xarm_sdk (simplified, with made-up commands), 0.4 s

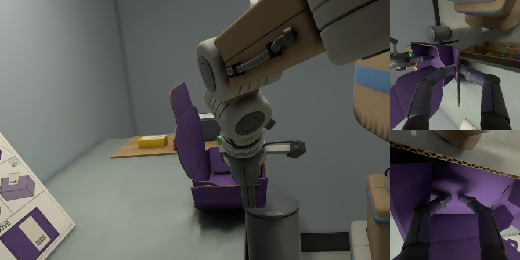R 385 -1 22, 9 25 -96, -38 90 20, 12, tips 0 -14 146, 0 14 147. L 307 211 84, 12 -66 -75, -12 74 -67, 0, tips 0 14 141, 0 -3 137. Base. Camera 175 809 344, 34 -91 -24, -94 -32 -11
right.set_servo_cartesian([385.1, -0.8, 22.0, 168.4, 10.3, -159.1])
right.set_gripper_position(79)
right.move_thumb(0.0, -14.3, 146.0)
right.move_index(0.0, 14.0, 146.5)
left.set_servo_cartesian([307.2, 211.3, 83.8, -138.3, 0.2, -170.3])
left.set_gripper_position(0)
left.move_thumb(0.0, 13.6, 140.6)
left.move_index(0.0, -2.8, 136.8)
base.move(0.0, 0.0, 0.0)

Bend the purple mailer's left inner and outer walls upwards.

right.set_servo_cartesian([382.5, -1.2, 16.9, 168.0, 9.9, -159.1])
right.set_gripper_position(122)
right.move_thumb(0.0, -21.2, 148.7)
right.move_index(0.0, 14.3, 146.7)
left.set_servo_cartesian([321.9, 152.4, 127.6, -138.4, 0.0, -170.4])
left.set_gripper_position(341)
left.move_thumb(0.0, 36.2, 148.1)
left.move_index(0.0, -29.8, 147.6)
